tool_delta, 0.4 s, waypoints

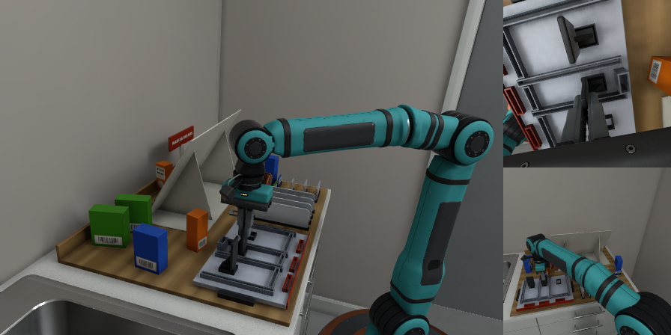R 13 460 770, 0 100 0, -96 0 30, 5. Base. Camera 554, 2 36 93, 100 -6 0

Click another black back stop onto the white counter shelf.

R500500499500500500515 B500500500
